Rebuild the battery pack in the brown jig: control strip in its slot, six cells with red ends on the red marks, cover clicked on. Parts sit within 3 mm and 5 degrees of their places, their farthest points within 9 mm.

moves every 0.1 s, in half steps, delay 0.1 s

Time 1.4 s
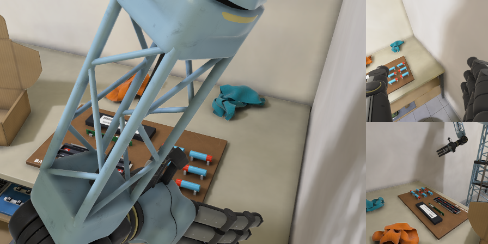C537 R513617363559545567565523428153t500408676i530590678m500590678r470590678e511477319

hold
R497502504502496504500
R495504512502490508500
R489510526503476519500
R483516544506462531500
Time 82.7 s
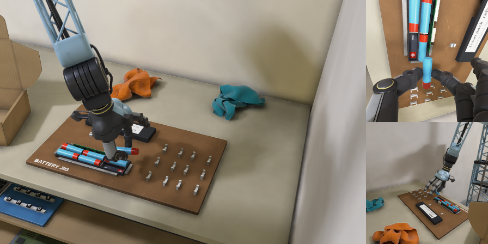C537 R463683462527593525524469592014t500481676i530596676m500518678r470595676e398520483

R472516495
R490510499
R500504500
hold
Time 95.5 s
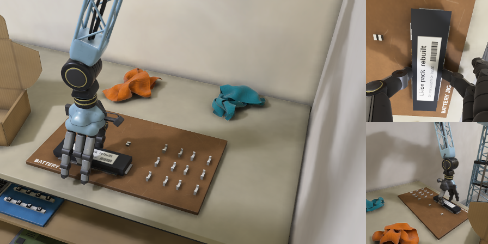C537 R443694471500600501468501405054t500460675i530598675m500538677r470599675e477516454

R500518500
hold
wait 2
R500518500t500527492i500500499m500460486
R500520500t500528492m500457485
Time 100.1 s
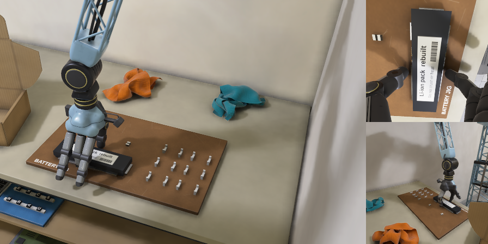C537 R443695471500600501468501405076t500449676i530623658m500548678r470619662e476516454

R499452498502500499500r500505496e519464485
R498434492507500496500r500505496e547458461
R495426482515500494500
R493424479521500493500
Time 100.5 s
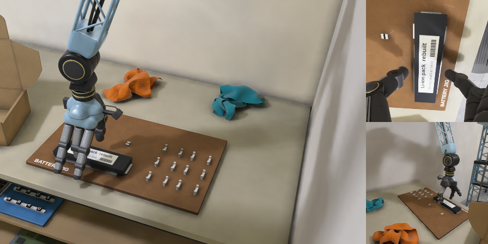C537 R443685470502600504468505405076t500449676i530624657m500548678r470624658e484508447

R491430475527500490500
R488432474532500487500
R488450477528502489500
R492470486519502494500
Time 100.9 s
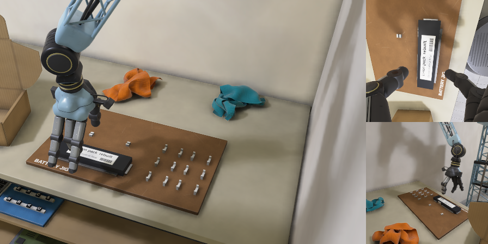C537 R441670465509597522470524408076t500449676i530624657m500548678r470623658e499509430

R495490496510500497500
hold
hold
R501500497
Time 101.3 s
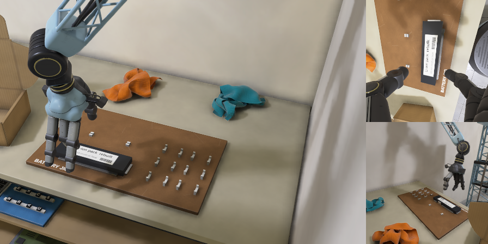C537 R440668464511595528470530410076t500449676i530624657m500548678r470623658e501510427

hold
hold
hold
hold
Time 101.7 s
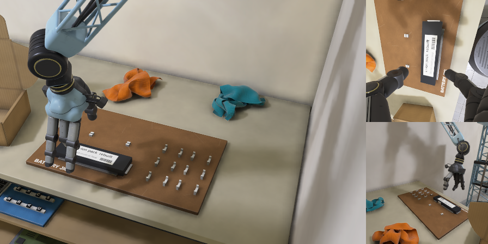C537 R441668464511595528470530410076t500449676i530624657m500548678r470623658e501510427

hold
hold
hold
hold
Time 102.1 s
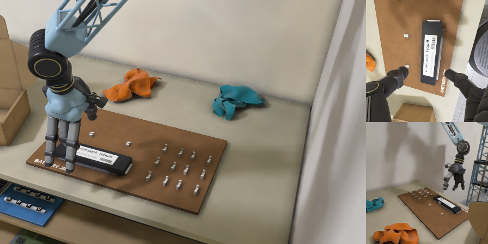C537 R441668464511595528470530410076t500449676i530624657m500548678r470623658e501510427

hold
hold
hold
hold
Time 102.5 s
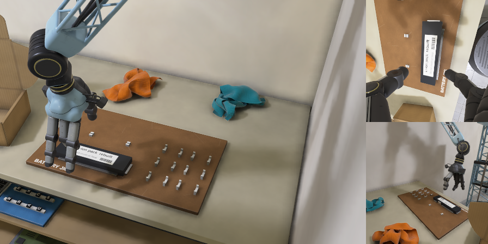C537 R441668464511595528470530410076t500449676i530624657m500548678r470623658e501510427

done
